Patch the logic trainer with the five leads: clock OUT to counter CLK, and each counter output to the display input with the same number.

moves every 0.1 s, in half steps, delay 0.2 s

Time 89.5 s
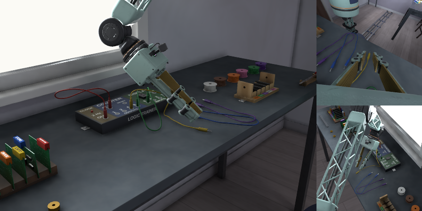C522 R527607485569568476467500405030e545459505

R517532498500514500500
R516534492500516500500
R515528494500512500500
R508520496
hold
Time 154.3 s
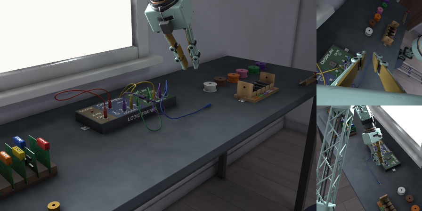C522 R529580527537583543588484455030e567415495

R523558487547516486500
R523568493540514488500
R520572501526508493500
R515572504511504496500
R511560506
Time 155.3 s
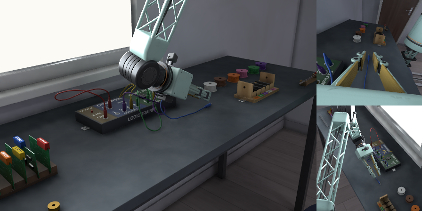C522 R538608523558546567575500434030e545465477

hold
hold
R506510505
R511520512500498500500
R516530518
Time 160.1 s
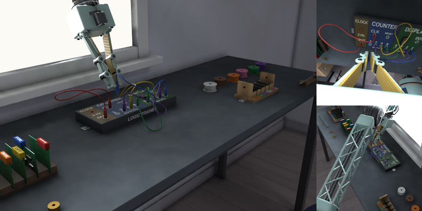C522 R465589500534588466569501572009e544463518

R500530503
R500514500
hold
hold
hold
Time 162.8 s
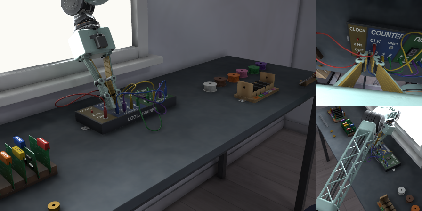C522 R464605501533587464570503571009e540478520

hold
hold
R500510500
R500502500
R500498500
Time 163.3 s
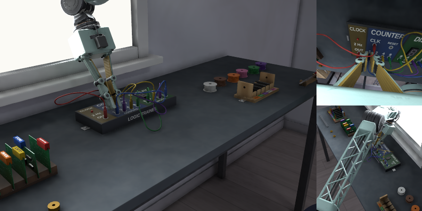C522 R464605501533587464570502571009e541478520

R500494500
hold
R500494500
hold
hold
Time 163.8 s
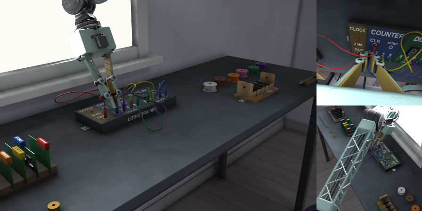C522 R464605501532588466570502571009e541475520

hold
hold
hold
R500500500500500500500
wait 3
R500500500500500500510
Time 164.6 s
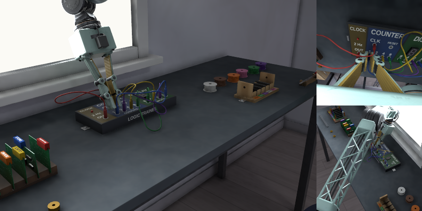C522 R464605501532589466570502571009e541474519

R500500500500500500508
hold
hold
hold
hold
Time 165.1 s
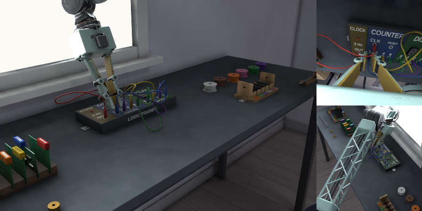C522 R464605501532588466570502571018e541475519

R500470500
R500438500498500499500
R504414498
R505414497
R508414493
R509418492
R510428490
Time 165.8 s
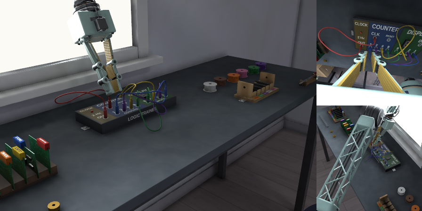C522 R465589500532588465570503571018e544463519

R512438489
R510456490
R508474493
R502488497
R501498498
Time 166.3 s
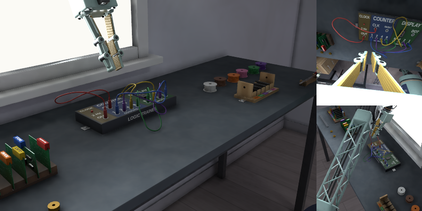C522 R468571498531588466570503571018e549449517

hold
R500500500
R500500500500500500535
R500500500
hold
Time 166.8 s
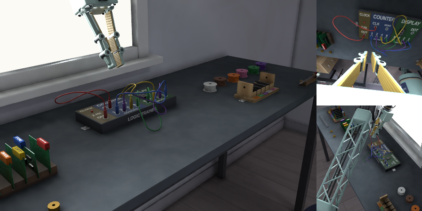C522 R468569498532588465570502571018e549449517

hold
hold
hold
hold
hold
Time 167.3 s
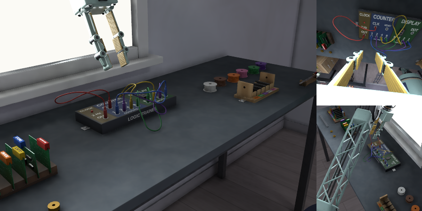C522 R468569498532588465570502571053e549448517

hold
hold
hold
hold
hold
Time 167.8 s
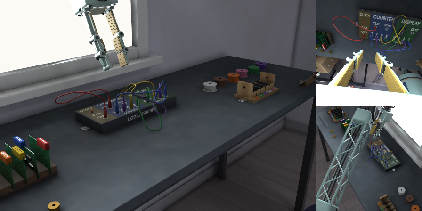C522 R468569498532588465570502571053e549448517

hold
hold
hold
hold
hold
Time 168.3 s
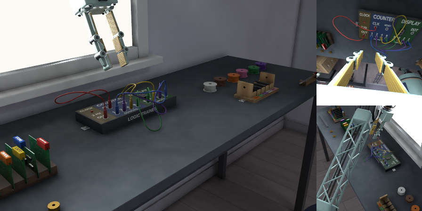C522 R468569498532588465570502571053e549448517

done
